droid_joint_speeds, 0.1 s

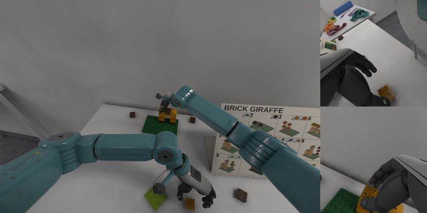R joints 65 9 -60 68 30 -57 70, 654 11 114, 8 44 -90, 99 -14 2, 35, tips 15 21 124, 19 71 126, 4 72 125. L joints 64 12 -86 105 76 -60 -7, 260 -100 71, -24 4 -97, 15 99 0, 62, tips 15 -8 124, 21 -85 126, 4 -85 126. Torso joints 310. Base. Head 2 42. Camera 151 3 573, 74 3 -67, 4 -100 0

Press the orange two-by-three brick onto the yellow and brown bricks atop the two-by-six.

[0.17, 0.16, 0.10, 0.37, 0.13, -0.42, -0.05, 0.35, 0.000, -0.045, 0.000, -0.001, 0.060, 0.001, 0.000, 0.052, 0.000, 0.00, 0.00, 0.00, 0.00, 0.00, 0.00, 0.00, 0.35, 0.000, 0.000, 0.000, 0.000, 0.000, 0.000, 0.000, 0.000, 0.000, 0.000, 0.000, 0.000, 0.00, 0.00, 0.00]
